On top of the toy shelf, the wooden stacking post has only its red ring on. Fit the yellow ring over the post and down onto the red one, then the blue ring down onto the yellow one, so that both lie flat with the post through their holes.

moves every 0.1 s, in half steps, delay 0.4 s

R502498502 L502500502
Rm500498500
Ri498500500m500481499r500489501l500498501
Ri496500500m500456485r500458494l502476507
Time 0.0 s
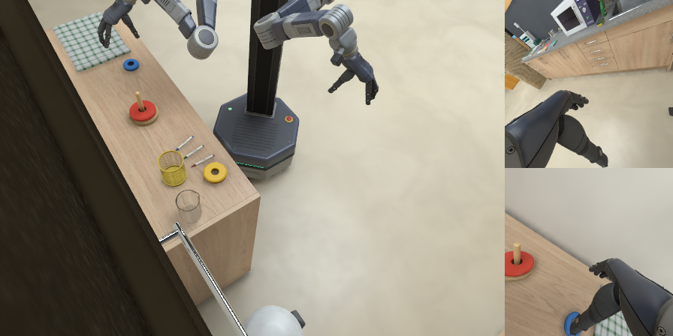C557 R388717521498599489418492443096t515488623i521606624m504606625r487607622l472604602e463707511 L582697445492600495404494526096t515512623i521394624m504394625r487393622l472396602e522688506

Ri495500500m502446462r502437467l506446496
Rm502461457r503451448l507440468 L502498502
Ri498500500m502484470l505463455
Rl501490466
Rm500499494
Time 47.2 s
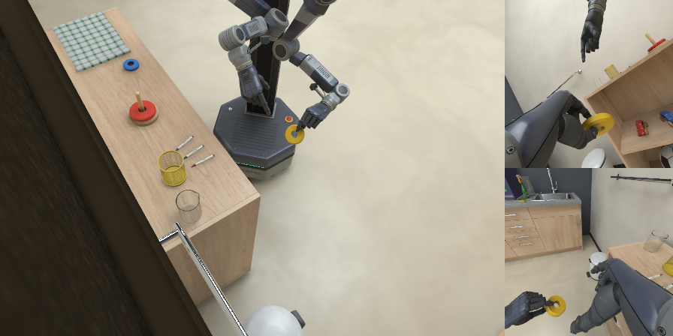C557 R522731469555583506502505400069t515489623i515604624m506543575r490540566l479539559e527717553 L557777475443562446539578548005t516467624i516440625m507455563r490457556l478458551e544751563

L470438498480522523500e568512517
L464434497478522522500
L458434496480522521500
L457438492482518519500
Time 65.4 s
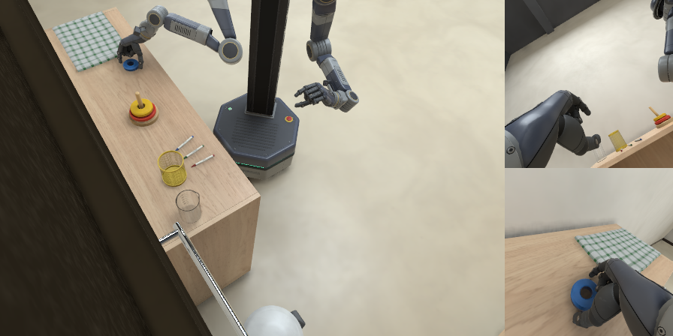C557 R383758537488593464405500531051t515502625i515592626m506543574r490540566l479539559e487731528 L550740478409518462517598506026t515482624i515425625m507457574r490460566l478461559e580755569

Rt499503499i499498499
Rt500505500i500496500
Rt500506500i500495500
Ri500495500
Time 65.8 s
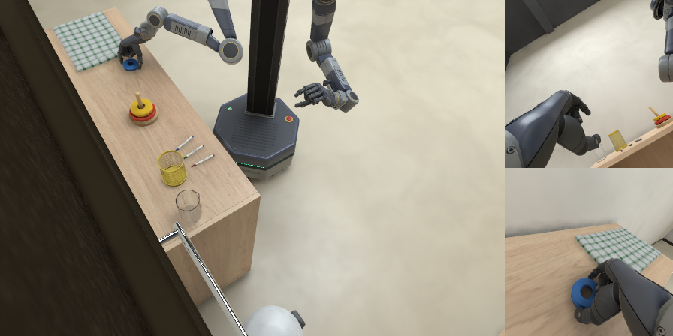C557 R383759537488593464405500531044t516507625i515588626m506543574r490540565l478539559e487731529 L550740478409518462517598506026t515482624i515425625m507457574r490460566l478461559e580755569

Rt500502500i500497500
Rt500510500i501489500m500500498r500500498l501500499
Rt501519498i502481498m500500497r500500497l501500497
Rt501522497i502479497m500500497r500500497
Rt502523497i502478497m500500497r500500497l501500497
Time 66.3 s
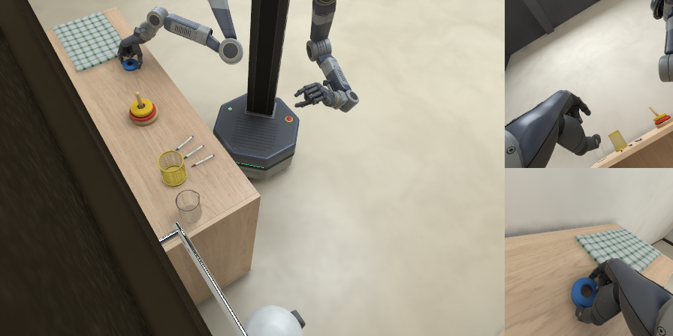C557 R383759537488593464405500531037t515511624i515583625m506543574r490540565l479539559e487731529 L550740478409518462517598506026t515482624i515425625m507457574r490460566l478461559e580755569

Ri502478497m500500497r500500497
Rt502523496m500500497r500500497l500500498
Rm500500497r500500497l500500498
R500496502
R502486500m500500497r500501497l500501498
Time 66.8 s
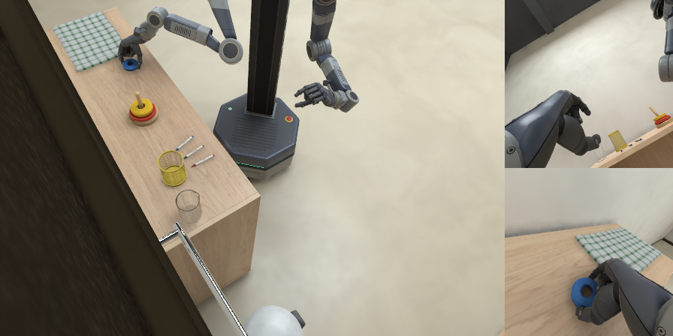C557 R383759537488593464405500531036t515512624i515582625m506543570r490540562l479539556e487731529 L550740478409518462517598506026t515482624i515425625m507457574r490460566l478461559e580755569

R502470498
R506450489500498500500
R511432476m500501498r499501499l500501499
R517424454500496500500
R524422437500494500500
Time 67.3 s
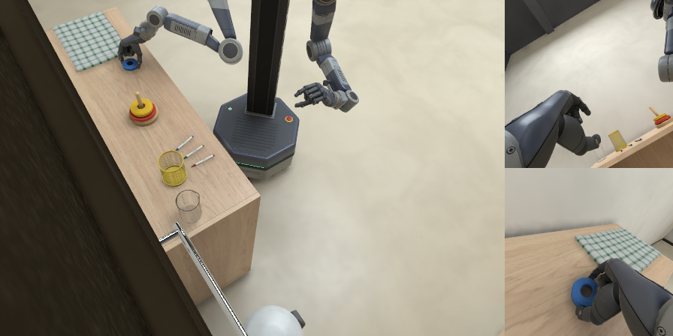C557 R384757537488593464405500531035t516513624i515582625m506544565r490541558l479540553e487730528 L550740478409518462517598506026t515482624i515425625m507457574r490460566l478461559e580755569

R530430424498492500500t501523497m500501499r500502499l500501499
R531440418498492500500e535454484
R533450412500492500500
R535458409500490500500
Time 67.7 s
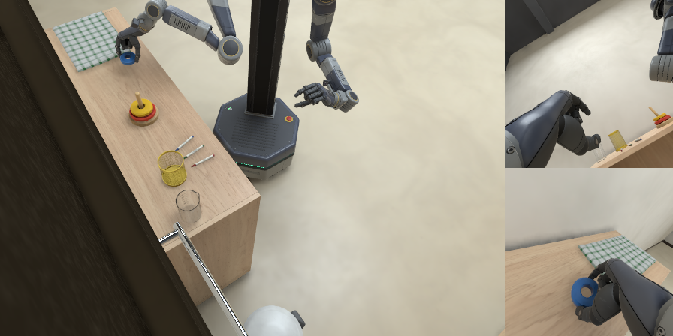C557 R386744531489593464404500530036t516513624i515582625m506544563r490542557l478541551e487725523 L550740478409518462517598506026t515482624i515425625m507457574r490460566l478461559e580755568

R536466407500490500500
R536472403500490500500
R537480401498492500500
R536488403498492500500e518484501
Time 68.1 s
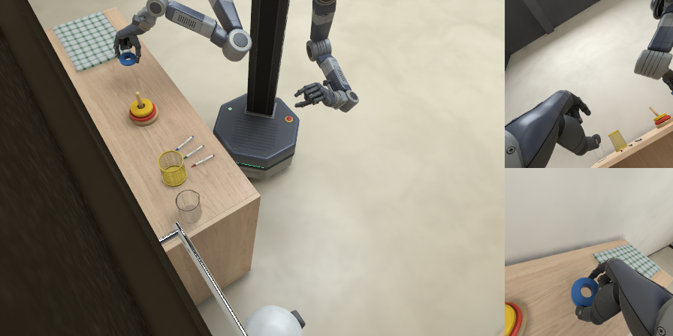C557 R393731513491593464403500524036t515512625i515582625m506545562r490543556l478542551e494715520 L550740478409518462517598506026t515482624i515425625m507457574r490460566l478461559e580755568

R534494413
R530498424500494500500
R520502445
R512504466
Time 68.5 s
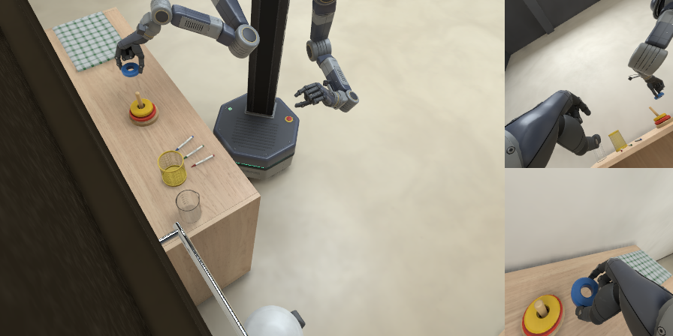C557 R402725489493593463401500517036t515512625i515582625m506545562r490543556l478542551e500711521 L550740478409518462517598506026t515482624i515425625m507457574r490460566l478461559e580755568

R505502485
R503500496498500500500
hold
R499500504
